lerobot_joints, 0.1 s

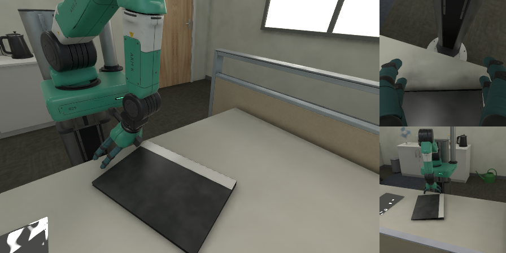R joints -16 51 138 -4 25 -89, 236 43 34, -52 -18 -83, -32 95 0, 126, tips 18 -74 146, 18 74 146, -18 74 147, -18 -74 146. Torso joints 791. Camera 788 -96 447, -67 54 -52, 61 79 3
{"j1.pos": -15.9, "j2.pos": 51.0, "j3.pos": 137.6, "j4.pos": -3.8, "j5.pos": 24.8, "j6.pos": -89.1, "grip.pos": 100, "thumb_x.pos": 18.5, "thumb_y.pos": -74.3, "thumb_z.pos": 146.4, "index_x.pos": 18.4, "index_y.pos": 73.9, "index_z.pos": 146.4, "middle_x.pos": -18.4, "middle_y.pos": 74.0, "middle_z.pos": 146.7, "ring_x.pos": -18.4, "ring_y.pos": -74.2, "ring_z.pos": 146.4, "t1.pos": 791.5}

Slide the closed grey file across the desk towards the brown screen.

{"j1.pos": -16.2, "j2.pos": 51.9, "j3.pos": 134.4, "j4.pos": -3.5, "j5.pos": 26.2, "j6.pos": -89.2, "grip.pos": 100, "thumb_x.pos": 18.4, "thumb_y.pos": -73.8, "thumb_z.pos": 146.0, "index_x.pos": 18.4, "index_y.pos": 73.6, "index_z.pos": 146.3, "middle_x.pos": -18.4, "middle_y.pos": 73.7, "middle_z.pos": 146.3, "ring_x.pos": -18.4, "ring_y.pos": -74.3, "ring_z.pos": 146.3, "t1.pos": 791.6}
